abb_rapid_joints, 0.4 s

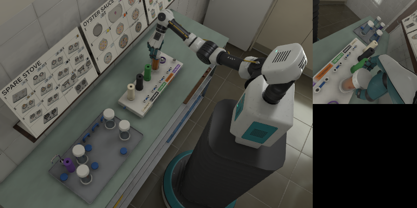R joints 50 32 53 59 -107 -85, 528 -413 192, 0 0 -100, 22 98 0, 53, tips 15 13 125, 24 82 125, 6 82 125, -10 40 66, -22 39 59. Torso joints 452. Base. Camera 316 686 1485, 8 -51 -86, -96 -27 8
MoveAbsJ [50.3,31.9,52.8,59.4,-107.0,-85.2], vmax, fine, tool0;
g_MoveTo 53.3;
Set_thumb [14.7,13.3,124.6];
Set_index [24.0,81.6,125.5];
Set_middle [6.3,81.7,125.4];
Set_ring [-9.8,40.1,65.8];
Set_little [-21.6,38.8,59.4];
Set_torso [451.5];
Set_base [0.0,0.0,0.0];

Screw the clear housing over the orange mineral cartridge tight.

MoveAbsJ [39.3,35.8,69.1,64.3,-97.1,-63.4], vmax, fine, tool0;
g_MoveTo 37.2;
Set_thumb [15.7,25.9,123.3];
Set_index [22.9,72.4,125.1];
Set_middle [6.3,72.2,124.0];
Set_ring [-9.8,40.2,60.5];
Set_little [-20.3,39.8,56.0];
Set_base [-0.1,-0.1,0.0];
